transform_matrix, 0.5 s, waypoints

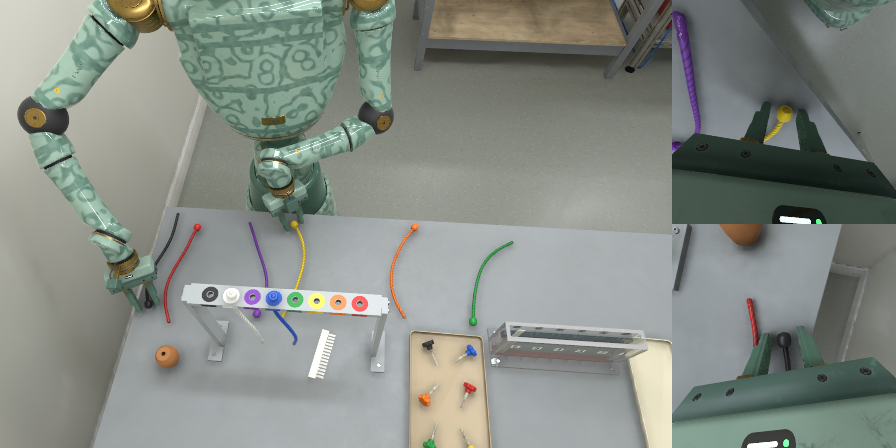R 485 -378 15, 47 12 -87, 25 -97 0, 36. L 299 15 17, 27 12 -96, -42 91 -1, 36. Base. Camera 960 49 1109, -51 7 -86, 14 99 0
right matrix: 0.845 0.250 0.473 0.485 0.217 -0.968 0.124 -0.378 0.489 -0.002 -0.872 0.015; gripper: 0.036
left matrix: -0.866 -0.423 0.266 0.299 -0.406 0.906 0.117 0.015 -0.291 -0.007 -0.957 0.017; gripper: 0.036
base: 0.000 0.000 0.000

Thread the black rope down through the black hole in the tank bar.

right matrix: 0.845 0.249 0.474 0.486 0.216 -0.968 0.124 -0.378 0.490 -0.002 -0.872 0.015
left matrix: -0.866 -0.423 0.266 0.299 -0.406 0.906 0.117 0.014 -0.290 -0.006 -0.957 0.014
